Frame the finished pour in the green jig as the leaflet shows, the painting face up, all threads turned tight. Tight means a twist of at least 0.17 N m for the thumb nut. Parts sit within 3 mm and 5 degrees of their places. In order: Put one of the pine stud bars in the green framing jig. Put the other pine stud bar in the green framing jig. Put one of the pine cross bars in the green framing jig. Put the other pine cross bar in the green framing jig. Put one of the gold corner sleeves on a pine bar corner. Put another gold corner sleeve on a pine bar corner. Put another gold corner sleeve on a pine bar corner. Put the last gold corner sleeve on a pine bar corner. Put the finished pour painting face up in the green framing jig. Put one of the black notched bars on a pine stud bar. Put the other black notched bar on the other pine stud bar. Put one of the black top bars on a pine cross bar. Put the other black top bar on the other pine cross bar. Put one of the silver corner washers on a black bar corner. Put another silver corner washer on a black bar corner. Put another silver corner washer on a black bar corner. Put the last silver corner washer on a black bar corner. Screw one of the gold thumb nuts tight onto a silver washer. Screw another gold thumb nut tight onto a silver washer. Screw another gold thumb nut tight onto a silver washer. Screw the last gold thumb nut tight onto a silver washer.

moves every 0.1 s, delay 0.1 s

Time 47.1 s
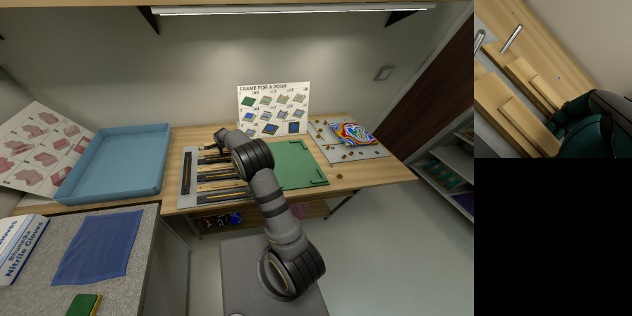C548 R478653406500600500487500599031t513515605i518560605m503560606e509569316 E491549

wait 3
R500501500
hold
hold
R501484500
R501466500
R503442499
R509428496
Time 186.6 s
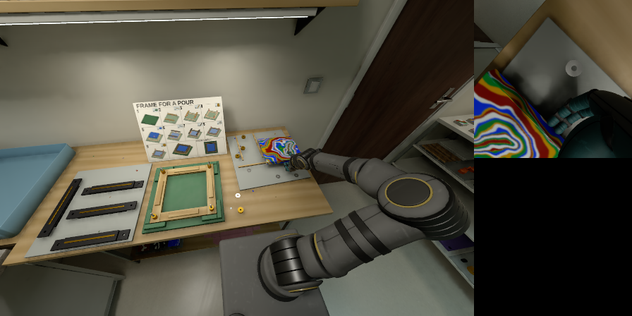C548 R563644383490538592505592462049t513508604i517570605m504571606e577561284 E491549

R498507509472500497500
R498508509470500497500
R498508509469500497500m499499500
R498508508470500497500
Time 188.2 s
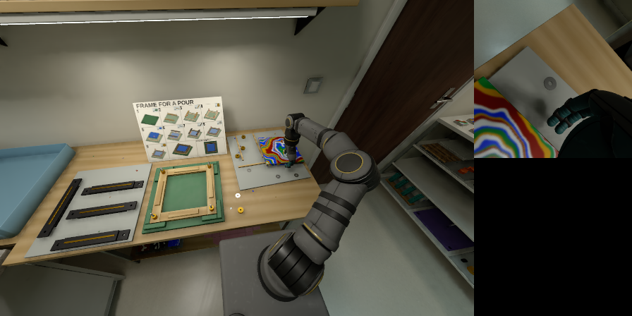C548 R562646385495590544510544411049t513508604i517570605m503571605e572575312 E491549

R500500500
R500493500
R500481501
R498468502500508500500e496493498
R493461505500520501500
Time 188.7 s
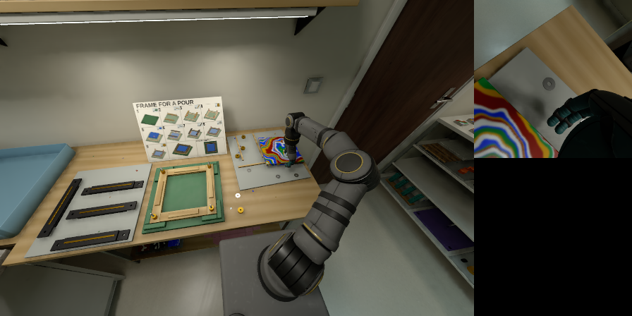C548 R562643385495590544510544411049t513508604i517570605m503571605e571573312 E491549

R486463510500531503500
R480470515500538503500
R476479519500541504500
R473488521501542503500
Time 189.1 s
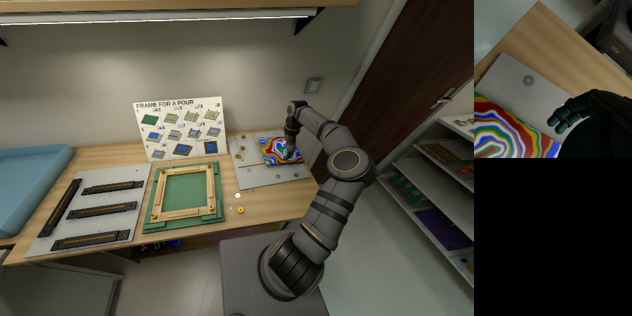C548 R558631388507590544479544413049t513508604i517570605m503571605e566573315 E491549

R472494522501542503500
R472498522502542503500
R472501522502542503500
R472504522503542503500
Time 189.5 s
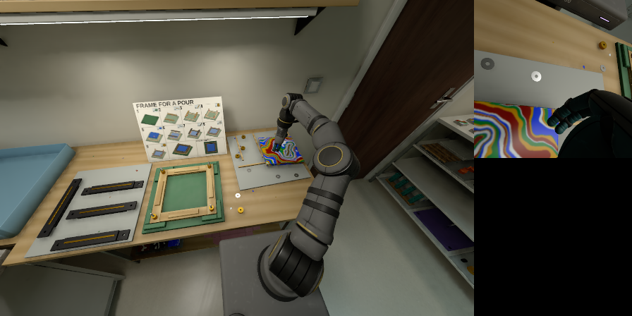C548 R551629394522590538445544429049t513508604i517570605m503571605e562575319 E491549

R472507523503542502500
R472513523503542502500
R476518521503538501500
R482524515503531501500
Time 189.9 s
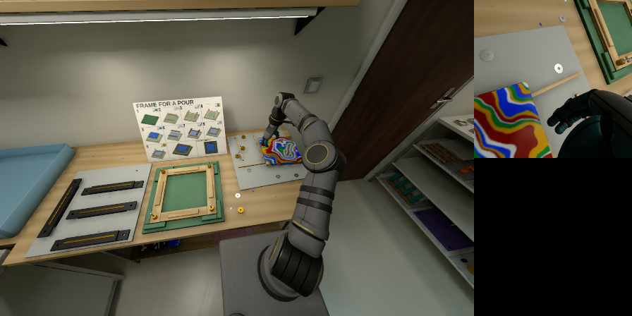C548 R542632402537589526416544468049t513508604i517570605m503571605e555577324 E491549

R490522509502521501500e500506503
Re503505501
R499507501
R500502500501501500500
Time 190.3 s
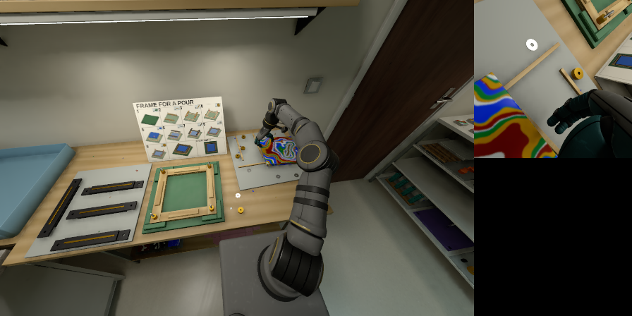C548 R538638404541589519411543489049t513508604i517570605m503571605e555579325 E491549

hold
hold
hold
hold
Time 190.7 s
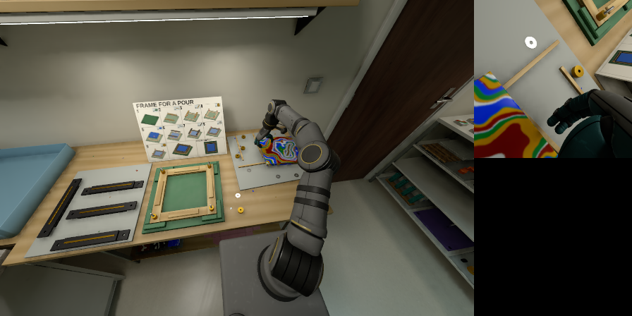C548 R538639404541589519411543490049t513508604i517570605m503571605e555579325 E491549

hold
hold
R500499499
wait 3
R501511500
R501521500
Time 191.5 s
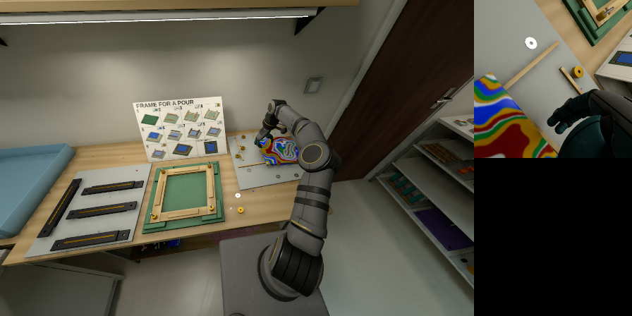C548 R538639404541589519411543490049t513508604i517570605m503571605e556579324 E491549

R501527500
R501525500
R504517501
R507509501
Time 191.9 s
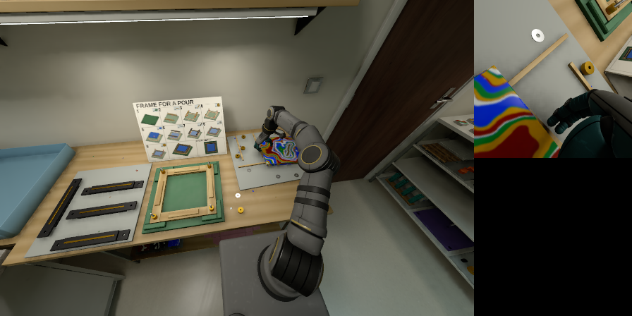C548 R538646404541589519411543490049t513508604i517570605m503571605e556581325 E491549

R513503502
R518501502
R522502502
R524504503
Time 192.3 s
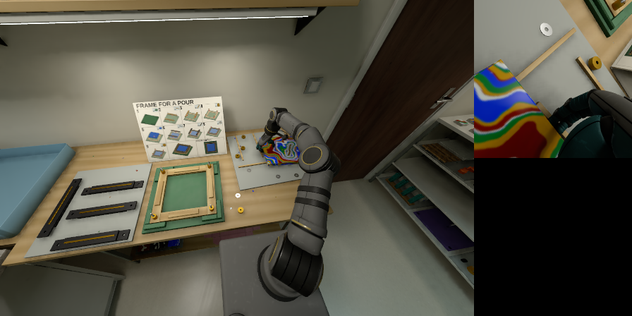C548 R542648405541589519411543490050t513508604i517571605m503571605e558582325 E491549

R524503503i501500500
R522502503
R514499502
R505494500
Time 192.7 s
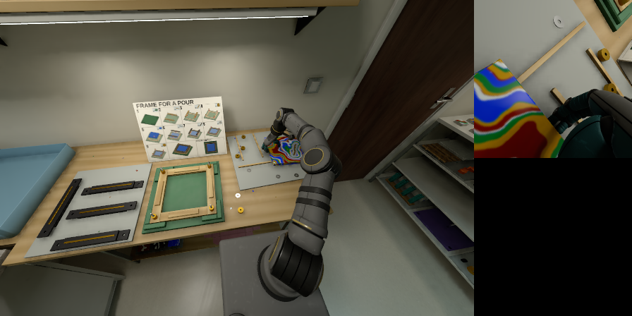C548 R550649406541589519410543490050t513508604i518571605m503571605e560584325 E491549

R499478500
R498463499
R499465500
hold
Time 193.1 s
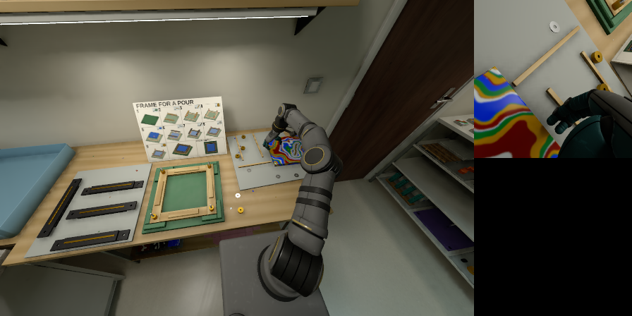C548 R550642406541589519411544490050t513508604i518571605m503571605e559583325 E491549

R500491500
hold
hold
hold
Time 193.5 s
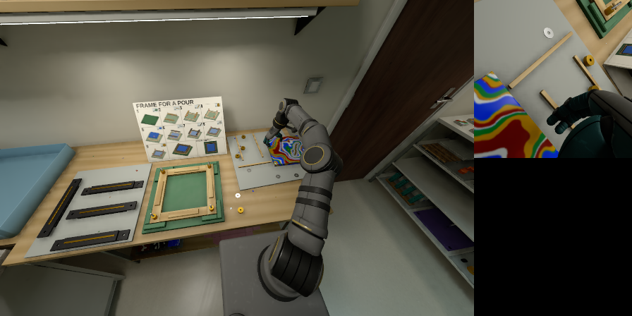C548 R550638406541589519411543490050t513508604i518571605m503571605e558581325 E491549

R500490498
R501480494
R504473479
R506473465
R507480458e521464462
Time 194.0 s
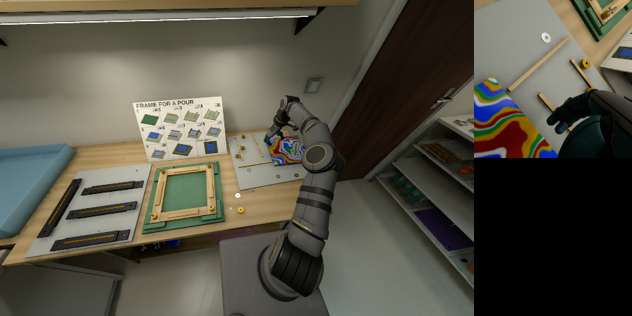C548 R550634404541589519411544490050t513508604i518571605m503571605e559578322 E491549

R506488461
R504496474499500500500
R502499486
hold
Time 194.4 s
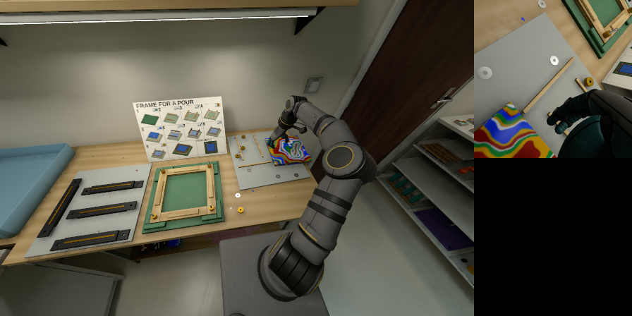C548 R552628391541589519411544490050t513508604i518571605m503571605e565567311 E491549

hold
hold
hold
B500497500
B500486500
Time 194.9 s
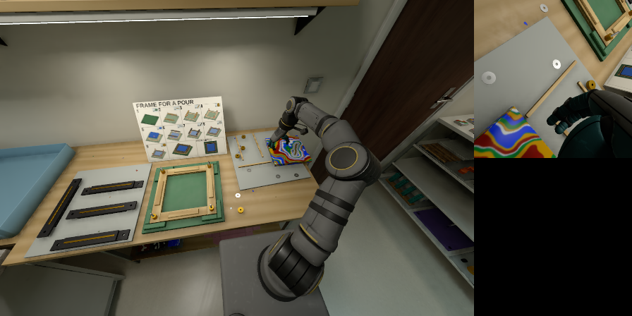C548 R552628390541589519411544490050t513508604i518571605m503571605e565566310 E491549

B501471500
B501456499
B501446499
B501441499
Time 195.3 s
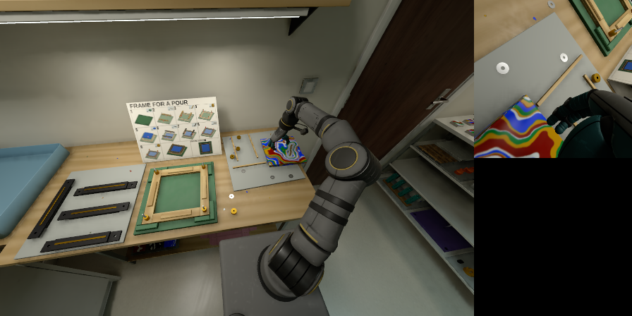C548 R553628390541589519411544490050t513508604i518571605m503571605e569567311 E491549

B501441499
B501445499
B501453499
B501465499
